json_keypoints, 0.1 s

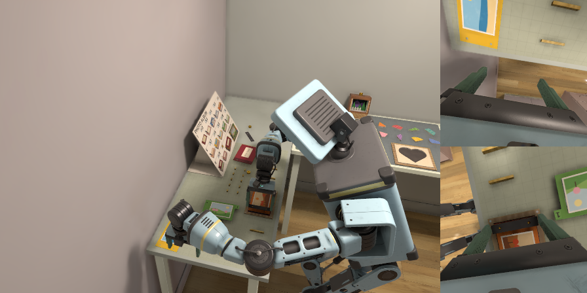R 377 -81 47, 4 38 -92, 99 -13 -1, 99. L 660 224 92, 1 -1 -100, -98 20 -1, 108. Base. Camera 418 1006 1222, 10 -78 -61, -99 -13 0
{"right": {"points": [371.7, -126.2, 157.8, 318.2, -73.1, 47.3, 435.7, -88.2, 46.7]}, "left": {"points": [658.6, 224.7, 211.8, 597.3, 236.8, 91.2, 722.1, 210.7, 92.5]}, "base": [0.0, 0.0, 0.000]}

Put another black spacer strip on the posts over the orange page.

{"right": {"points": [371.7, -126.3, 155.3, 319.5, -73.3, 44.7, 434.4, -88.1, 44.1]}, "left": {"points": [658.7, 224.7, 212.0, 597.4, 236.9, 91.3, 722.3, 210.7, 92.6]}}
